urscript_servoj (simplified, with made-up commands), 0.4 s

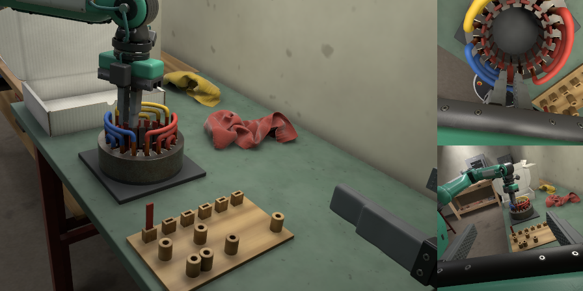R joints 25 34 15 121 -63 82 -23, 467 -246 316, 16 99 -7, 98 -16 -12, 110. L joints 101 58 -99 109 -79 89 78, 533 299 131, -9 -5 -99, 47 -88 0, 11. Torso joints 571. Camera 170 -353 496, 59 64 -48, 76 -64 9
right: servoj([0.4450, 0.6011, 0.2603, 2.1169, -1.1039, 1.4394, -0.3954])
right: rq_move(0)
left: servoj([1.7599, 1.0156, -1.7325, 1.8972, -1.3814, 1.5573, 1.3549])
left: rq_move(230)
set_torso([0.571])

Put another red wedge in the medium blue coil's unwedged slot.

right: servoj([0.4452, 0.6007, 0.2590, 2.1157, -1.1048, 1.4395, -0.3963])
left: servoj([1.7591, 1.0153, -1.7601, 1.8969, -1.3892, 1.5310, 1.3501])
left: rq_move(255)
